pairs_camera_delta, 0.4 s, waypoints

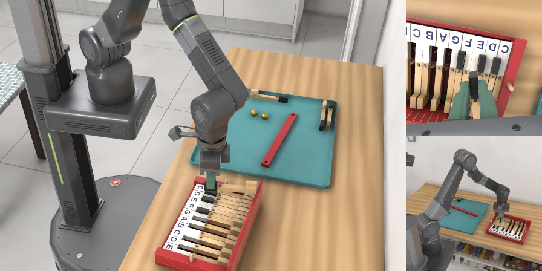R 20 115 1191, 1 77 63, 8 -63 77, 11. Base. Camera 965, -1 -78 -63

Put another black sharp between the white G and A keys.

position x=-31 y=+33 z=-37 rotation rx=-0.2 ry=+11.5 rz=+9.9 grip=-11 | base forward=+0 left=+0 turn_left=+0.0
